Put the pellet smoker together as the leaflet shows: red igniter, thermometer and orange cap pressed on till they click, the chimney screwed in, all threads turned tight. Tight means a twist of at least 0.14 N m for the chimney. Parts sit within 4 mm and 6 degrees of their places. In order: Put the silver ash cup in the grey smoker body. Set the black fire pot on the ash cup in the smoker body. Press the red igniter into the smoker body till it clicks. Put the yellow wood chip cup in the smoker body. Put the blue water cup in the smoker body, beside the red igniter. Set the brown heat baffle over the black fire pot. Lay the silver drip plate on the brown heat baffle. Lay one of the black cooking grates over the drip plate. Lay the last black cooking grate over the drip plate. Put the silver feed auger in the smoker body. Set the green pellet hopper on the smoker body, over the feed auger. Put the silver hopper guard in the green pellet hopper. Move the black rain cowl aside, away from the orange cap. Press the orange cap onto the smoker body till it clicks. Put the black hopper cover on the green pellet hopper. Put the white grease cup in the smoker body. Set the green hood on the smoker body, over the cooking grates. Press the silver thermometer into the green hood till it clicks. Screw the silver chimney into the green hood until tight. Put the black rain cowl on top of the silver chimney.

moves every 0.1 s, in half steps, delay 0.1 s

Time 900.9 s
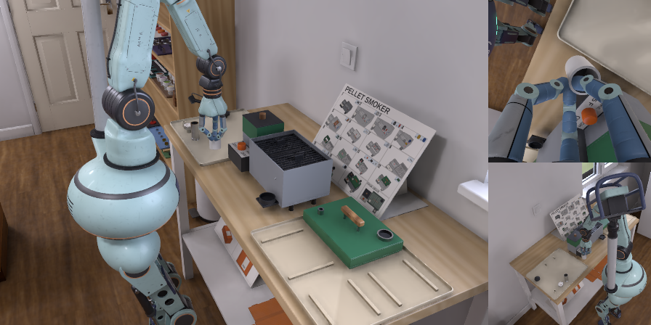C530 R476663580499600501590501543000t500492646i508505647m493504645e439526554

R563492390
R563492390498502498500
R561494393
R563494390
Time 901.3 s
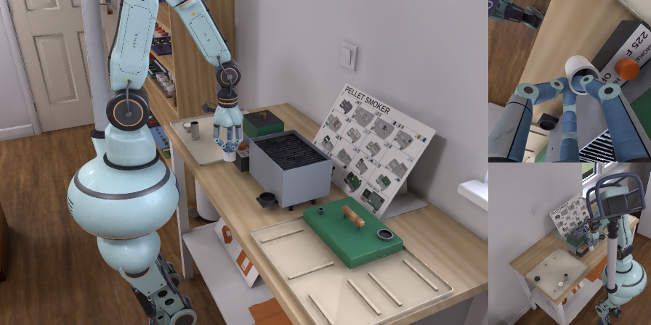C530 R490661556499600501591501542000t500492646i508504647m493504645e442526547

R563494388
R565494388496502499500i487490491m510498495
R563496390
R558502397
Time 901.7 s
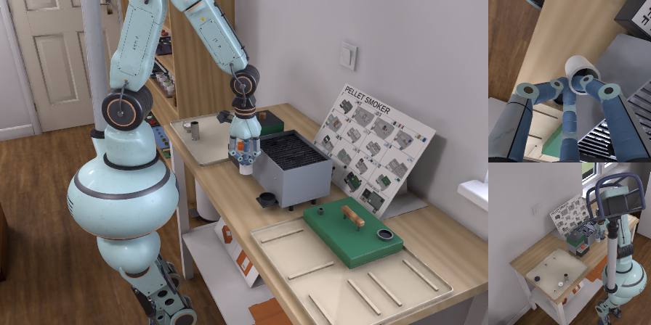C530 R503659533499600501591500541000t500492646i508504647m493504645e450528541

R552510408
R539524431
R524532460
R513522482
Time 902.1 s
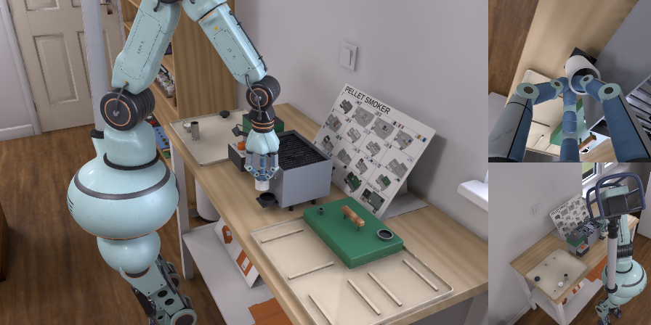C530 R513662514499600501591501541000t500492646i508504647m493504645e460533533

R505508493
hold
hold
R508514509498498500500
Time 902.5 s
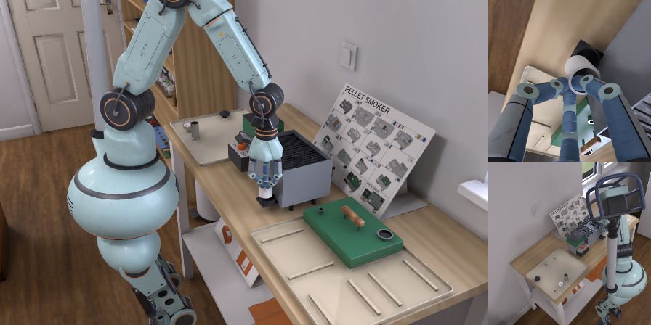C530 R515664511499600500591501541000t500492646i508504647m493504645e463535531

R513528518498494500500t501507496m510499496
R510528514
R503520506
R498514502
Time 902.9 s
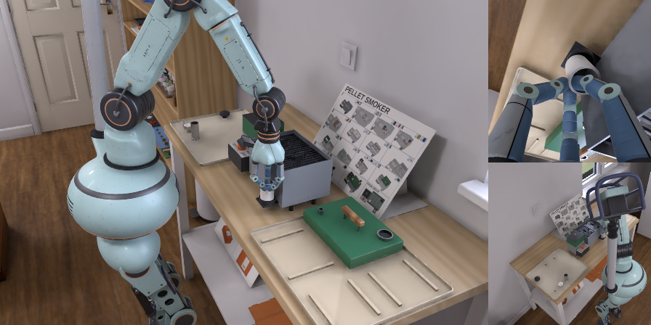C530 R517669514499600499590501543000t500492645i508504647m493504646e467537531

R498514502
R499512504
R499510504
R498510502
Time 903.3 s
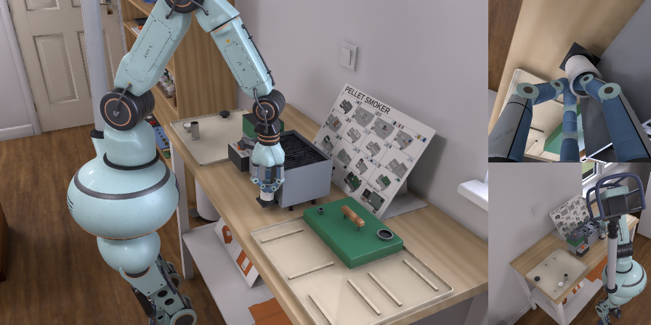C530 R517670514499600499590501543000t500493645i508504647m493504646e468537531

R500506498
R499504496t501506497i485491490
R499504496
hold
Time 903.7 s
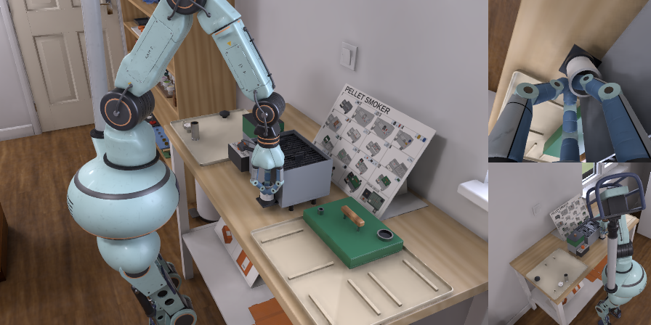C530 R517672514499600499590501543000t500493645i509504647m494504646e469538531

hold
hold
Rt501503499i492496496m505499498
Rt500501500i499500500m501500500
Rt500498500i502501500m498501500
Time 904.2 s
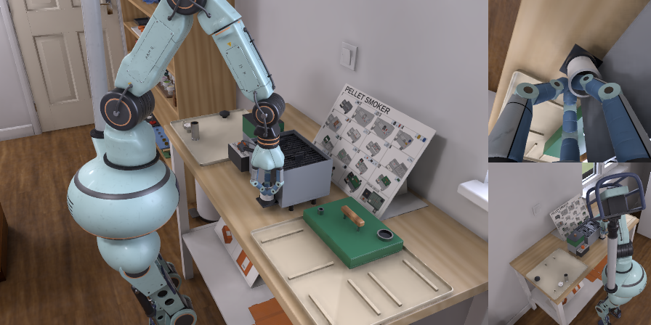C530 R517672514499600499590501543001t500492645i509504647m494504646e469538531

Rt500496500i503502500m496502500
Rt500495499i503502499m496503499
Rm497502500
Rt500498500i503502499m497502500
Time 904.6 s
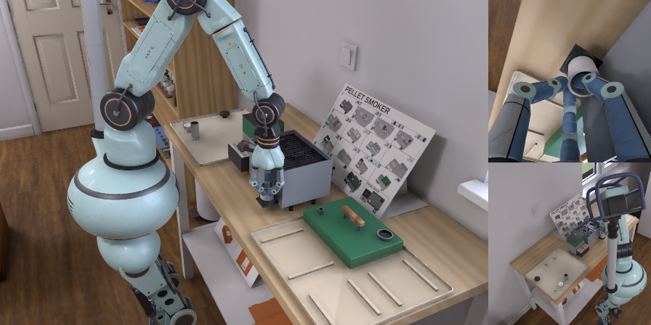C530 R517672514499600499590501543007t500489646i512505647m491506646e469538531

Ri502501500
hold
hold
hold
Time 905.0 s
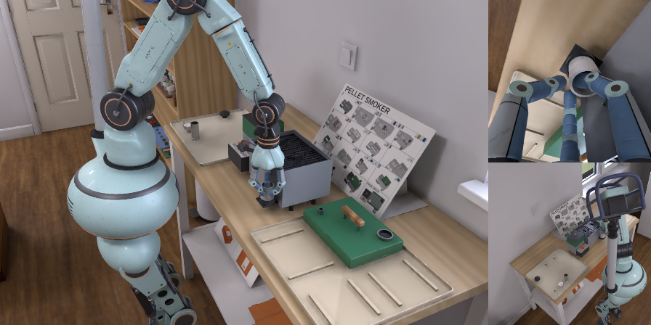C530 R517672514499600499590501543013t500487645i514507646m488508646e469538531

R500472500
R500438500
R498406500t500499500
R504390497t500499501i500501500m499500501
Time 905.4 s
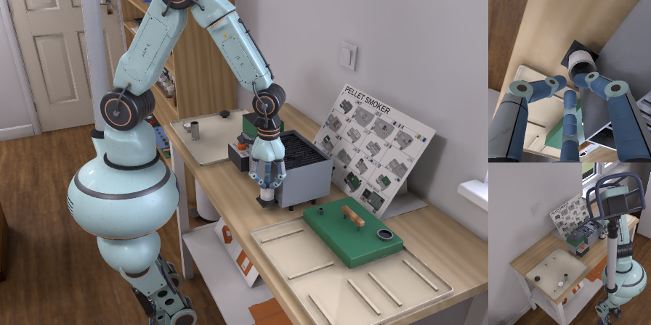C530 R517663514499600499590501543013t500487646i514507647m488508646e465535532

R532400485t500498501
R562428472502502502500t500492501i505504500m494503501
R587464459t500486500i511507500m488506500
R602486453t500487500m489506500
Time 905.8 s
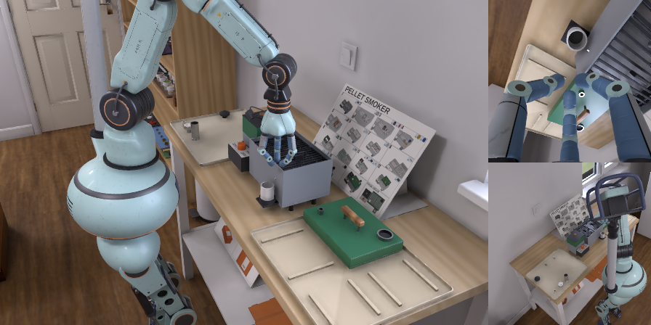C530 R528644508499600500590501543024t500479647i518510646m483510647e460533532

R604502453500502500500
R606508452
R606510452500502498500
R606510452
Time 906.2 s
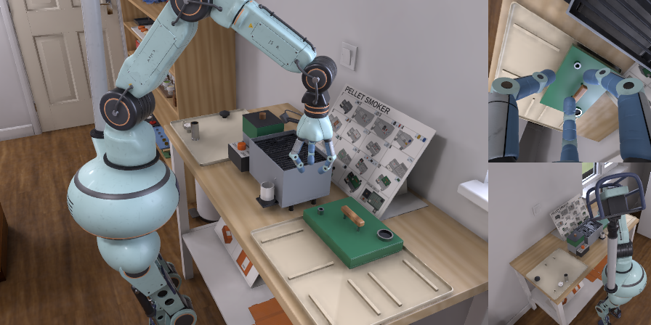C530 R548645500498600500591501542041t500471646i525514647m475514647e473542527

R604514453
R594518456499502496500
R575524465
R557526475
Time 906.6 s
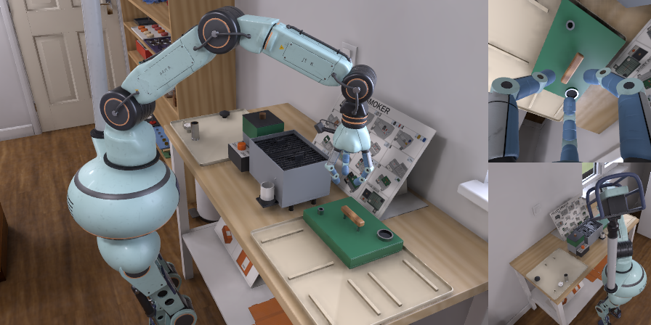C530 R571648489499600501591501541041t500471646i525514647m475514647e492563518

R532518487500500498500
hold
hold
hold
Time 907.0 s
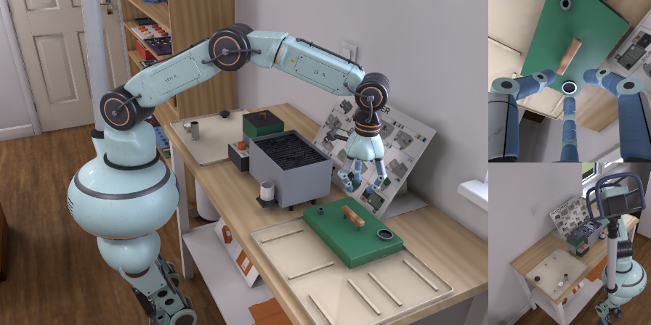C530 R575651488499600501591500541041t500471646i525514647m475514647e495568516

R500526498
R502556498
R500584500
R500594500
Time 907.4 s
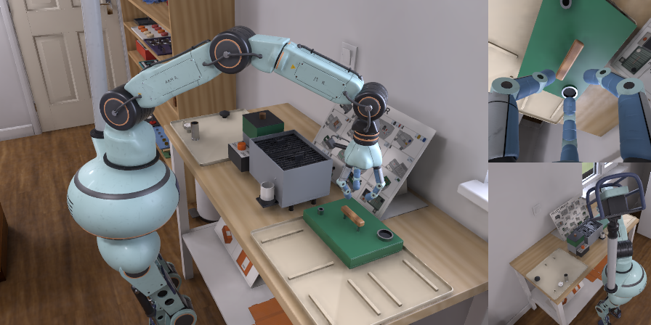C530 R575658487500600500591500541041t500471646i525514647m475514647e496570516

R500588500
R500570500
R500550500
R500536500
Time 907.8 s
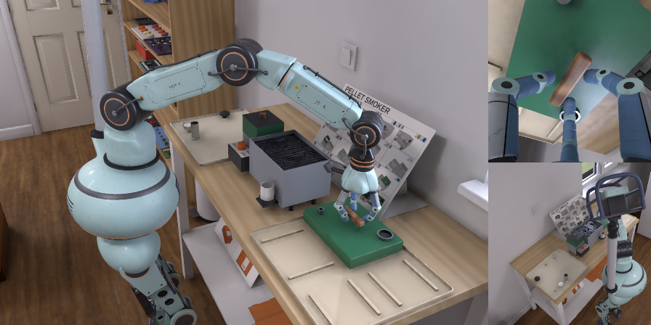C530 R574676487500600500591500541041t500471646i525514647m475514647e499577515

R500518500
hold
hold
Rt500505500i496498500m505497500
hold
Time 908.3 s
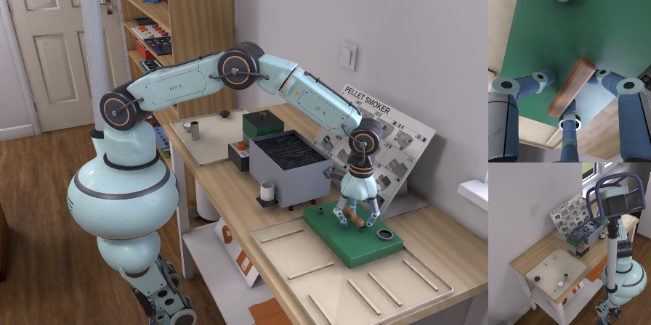C530 R574679487500600500591500541041t500471646i525514647m475514647e500579515

Rt500505500i496498500
Rt500505500i496497500m505497500
Rt500505500i496497500m505497500
Rt500505500i496497500m505497500
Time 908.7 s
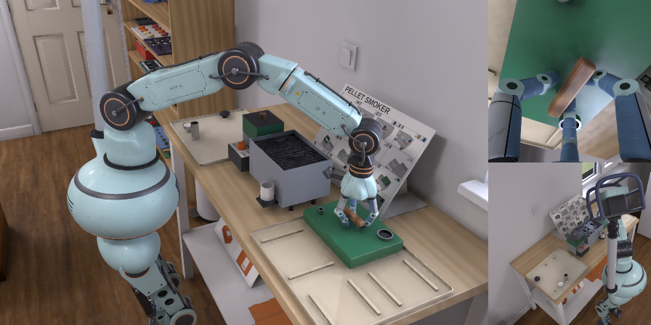C530 R574679487500600500591500541030t500477646i521512647m480511647e500579515

Rt500505500i495498500m505497500
Rt500505500i495498500m505497500
Rt500505500i495498500m505497500
Rt500505500i495497500m506497499
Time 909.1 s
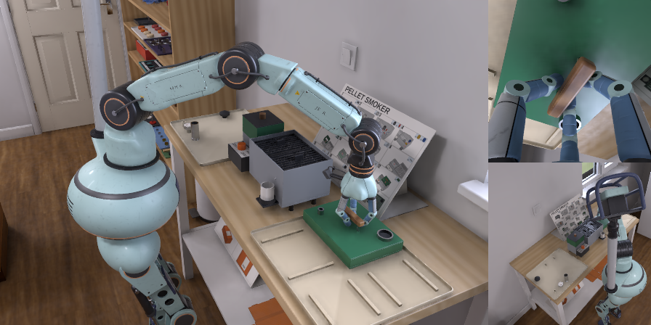C530 R574679487500600500591500541017t500484647i515509647m486508647e500579515

Rt500499500i495497500m506496499
Ri495497499m506496499
Rt500499499i495496499m505496499
Ri495496499m506495499
